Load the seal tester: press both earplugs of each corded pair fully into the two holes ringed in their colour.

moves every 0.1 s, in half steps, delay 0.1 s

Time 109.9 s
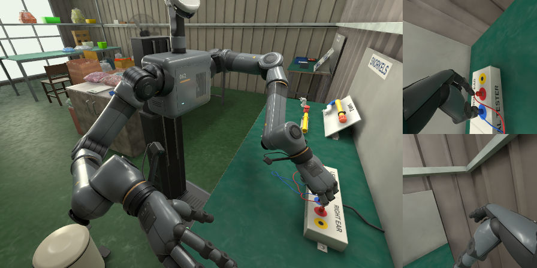C531 R506579295585552496516468407096t517487622i529606623m506607625r482607621e405595381 L593618351549586512473502596013t517475623i525433625m506456574r487460566e573540451

L503504501
L504508500
L504512500
L502518499
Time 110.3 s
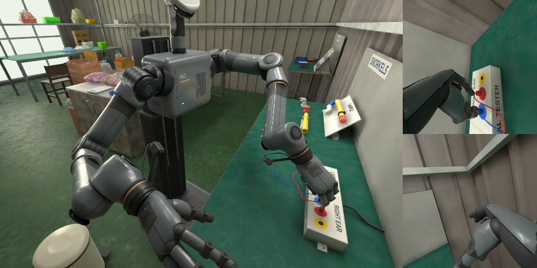C531 R506579295585552496516468407096t517487622i529606623m506607625r482607621e405595381 L594620351550586512473502596013t517475623i525433625m506456574r487460567e573541451

L500520500
L500524500
L503524501
L501528502i500498501
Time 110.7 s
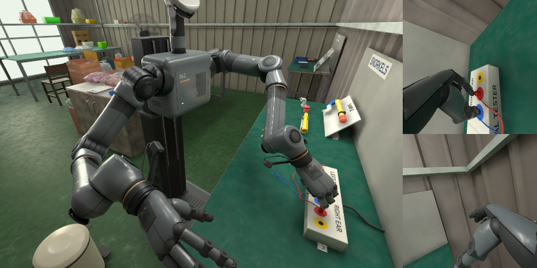C531 R506579296585552496516467407096t517487622i529606623m506607625r482607621e405595381 L594622350550586511473503596012t517475623i525435624m506456574r487460567e573544451

L502534503i500497501
L502536503i500496502
Li500494502
hold
